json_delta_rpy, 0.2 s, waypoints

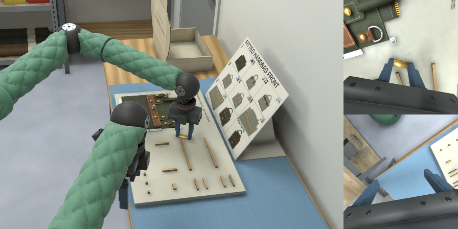R 637 74 248, 0 0 -100, 0 100 0, 110. L 699 598 28, 1 0 -100, 99 -13 1, 35. Base. Camera 865 -775 1101, -13 80 -58, 98 18 4

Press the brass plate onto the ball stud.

{"right": {"position": {"x": 0.1, "y": -0.1, "z": 0.0}, "rotation": {"roll": 0.1, "pitch": -0.1, "yaw": 0.0}}, "left": {"position": {"x": 0.0, "y": 0.0, "z": 2.0}, "grip": 0.23}, "base": {"forward": 0.1, "left": 0.0, "turn_left": 0.0}}
